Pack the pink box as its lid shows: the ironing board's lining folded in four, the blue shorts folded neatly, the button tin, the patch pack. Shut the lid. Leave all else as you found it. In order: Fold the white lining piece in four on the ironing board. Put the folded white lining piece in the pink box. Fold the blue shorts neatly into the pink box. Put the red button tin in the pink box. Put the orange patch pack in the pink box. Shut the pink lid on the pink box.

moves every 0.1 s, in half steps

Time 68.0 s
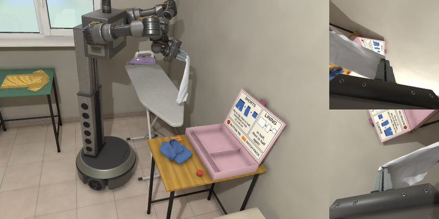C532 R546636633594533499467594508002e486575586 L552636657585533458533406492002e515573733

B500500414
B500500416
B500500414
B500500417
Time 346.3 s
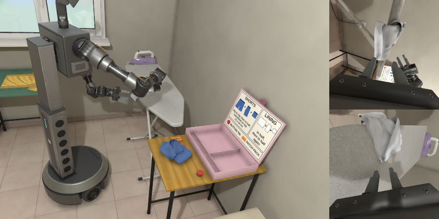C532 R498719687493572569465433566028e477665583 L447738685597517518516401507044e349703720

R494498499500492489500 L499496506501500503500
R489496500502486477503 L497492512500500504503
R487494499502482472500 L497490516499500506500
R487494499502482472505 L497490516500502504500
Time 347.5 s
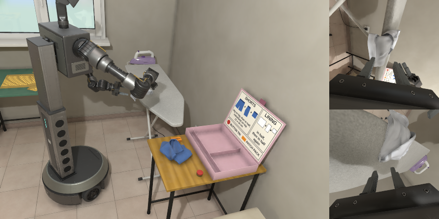C532 R491716686508570571417466544036e476664576 L446734694595527517526404506050e348699733

R487494499502482472500 L498492514499500506500
R487494499502482472500 L497492516500500504503
R487494500502484472500 L497492516500500504500
R487494500502484472504 L497492516500502504505
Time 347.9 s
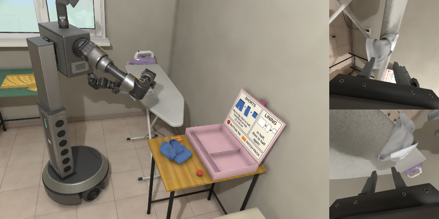C532 R488715686513567573407484532040e475664573 L445732697594531517530405506050e348697738

R487494499501482474500 L497492516499502506500
R487494499499482473503 L497492516499500506500
R485498500495484472500 L500490513499500506500
R483502499492486470503 L502492514499500508504
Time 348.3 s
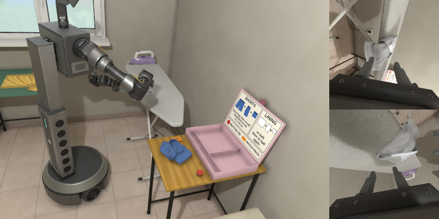C532 R486714686518565574402504520047e474664571 L445731700592535517534406507055e347694742

R483502499487486470500 L504490515499500508500
R483502499487486470504 L503490517499500508500e504480524
R482500501487486470500 L504490515499502508500
R483502499486488472503 L504492515499502508504
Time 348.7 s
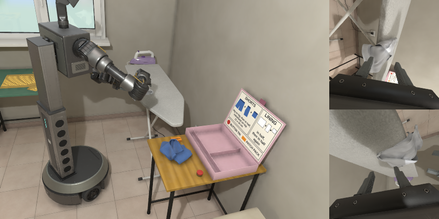C532 R482714685525567570404527509054e474666573 L446729704590540516540408507059e347690747

R483502499487488470500 L504492515499500508500
R480502500487486470503 L504490515499500508500
R483502499487486470500 L502490514499500508500
R483500499485486469504e501508516 L504490515499502508505
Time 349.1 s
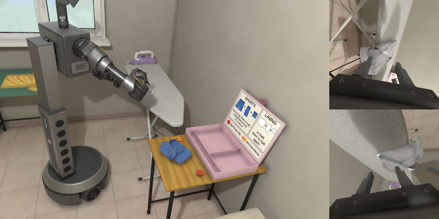C532 R478714685533567566412547496060e474668576 L447727707588546516545411508063e347688751

R483502499485488469500e500510515 L504490515498502510500
R482500501486488472503e494516513 L504490515498500510500
R482502501486488472500e490524508 L502490514499500508500
R482500501487486470503e483528503 L503490512499500508504
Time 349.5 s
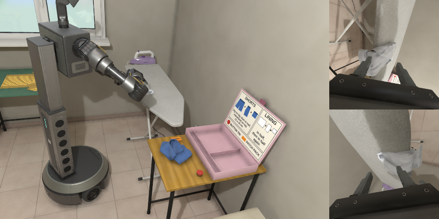C532 R475715685542566563425564482067e473671578 L448725710584552514551414509068e345686754

R482500501487486470500e477536496 L503490512499502508500
R482498501489486471504e467544491 L502490514499502508500
R484498501490488474500e460548491 L503492512499500508500
R488498501491490476500e454554495 L504492511499500506500
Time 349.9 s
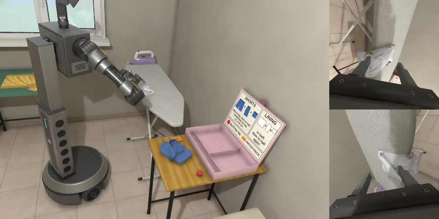C532 R471715686548562561442575469074e467680577 L448723713581557514556418510072e344687754

R491496500494492480503e441568504 L502494510499500506505
R493496501493492481500e425582514 L500496509
R496498500491494481500e413588526 L500494509498500504500
R496500498492494479500 L500494509498500505500
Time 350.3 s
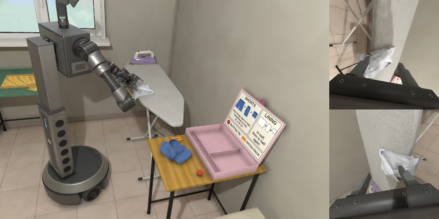C532 R468715686552560561455580461077e453695580 L449722715579559513559420510077e343688754

R499502497494496484500 L500494509
R503502497
hold
L503500499
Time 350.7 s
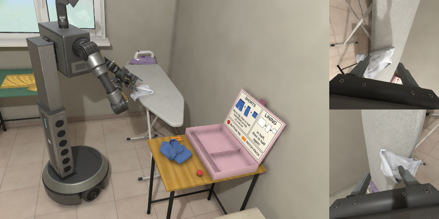C532 R468715685555558560461582457077e444702583 L449721716578561513560421511077e343688753

hold
hold
hold
hold
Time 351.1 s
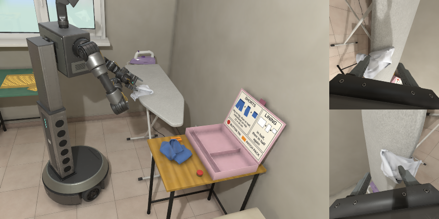C532 R468715685555557560461582458077e444702584 L449721716578561513560421511077e343688753

hold
hold
R499498502e469520501
Re439534499
Re424538498
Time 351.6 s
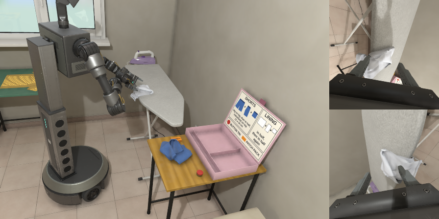C532 R468715686555558560461582457077e438706584 L449721716578561513560421511077e343688753

R498500499501500498500e420536501
R500500500e418534507
Re417532513
Re416528521
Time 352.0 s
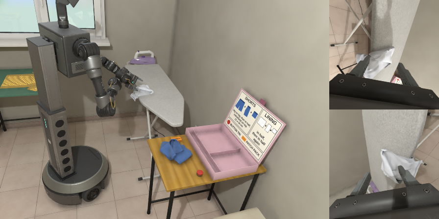C532 R468715686555557560462582458077e421713585 L449721716578561513560421511077e343688753

Re413524526
Re412522535
Re413518542
Re417512548
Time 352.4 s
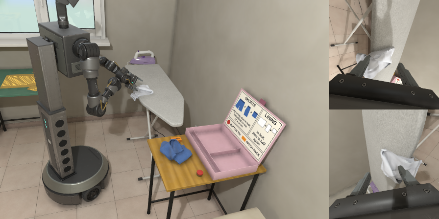C532 R468715686556557560462582458077e403717592 L449721716578561513560421511077e343688753

R501500498500500500494e419508553 L500500500
R501502507497498501500e459504543 L497500503500502500500
R502502519494494504500e513502524 L495500506
R504502526490492507500e548500515 L493500510501504498500
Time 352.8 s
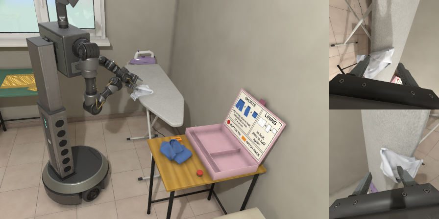C532 R468715688553560560461580454071e395718601 L448721717579561512560421510077e342688754

R505502527490492507500e529500542 L493502510
R503504521491492505500e509500557 L494500508501502498500
Re528498521 L496498505
R497502503e558494474
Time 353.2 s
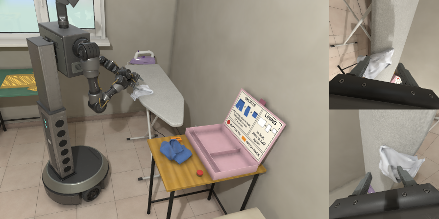C532 R469715691549564559461576448071e401718607 L447721718579560511559420509077e340688756

Re573490454
Re579484452
Re602476441
Re598470448
